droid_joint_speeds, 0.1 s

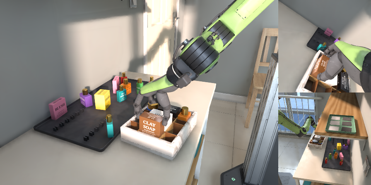R joints 10 40 85 -101 93, 415 -537 883, -2 -4 -100, -22 -97 4, 62, tips 14 7 124, 24 84 126, 6 85 125, -10 43 56. Torso joints 776. Base. Camera 902 -404 1189, -86 -30 -41, -32 95 -1

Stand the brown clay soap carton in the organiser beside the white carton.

[-0.03, -0.05, -0.13, 0.19, 0.12, 0.51, 0.000, 0.000, 0.000, 0.000, 0.000, 0.000, 0.000, 0.000, 0.000, 0.000, 0.000, 0.000, 0.000, 0.000, 0.000, 0.00]
